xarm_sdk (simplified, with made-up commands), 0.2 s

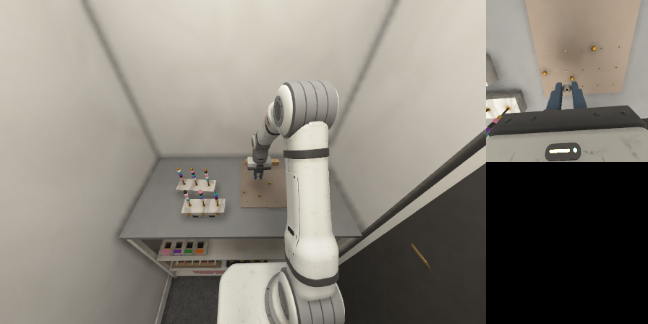R 556 55 989, 1 -1 -100, 0 -100 1, 17. Base. Camera 6 148 1617, 72 -2 -69, -3 -100 0
arm.set_servo_cartesian([555.8, 55.2, 988.5, 179.7, -0.6, -0.1])
arm.set_gripper_position(132)
base.move(0.0, 0.0, 0.0)

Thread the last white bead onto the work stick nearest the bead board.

arm.set_servo_cartesian([533.2, 100.9, 1007.1, 179.9, -0.5, -0.1])
arm.set_gripper_position(122)
base.move(-0.2, 0.0, 0.0)
